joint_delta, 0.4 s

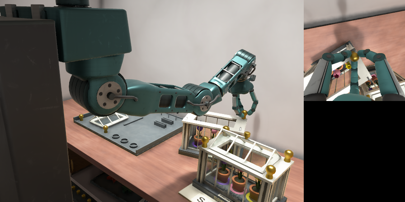R joints 14 69 51 23 -88 121, 722 -142 186, 15 -24 -96, -71 -70 7, 19, tips 0 -17 152, 16 9 152, -15 9 152. Torso joints 588. Base. Camera -274 -434 573, 74 58 -34, 62 -78 2

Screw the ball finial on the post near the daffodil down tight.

R439554372195636930485t500507497i490494495m509495496 B500500500
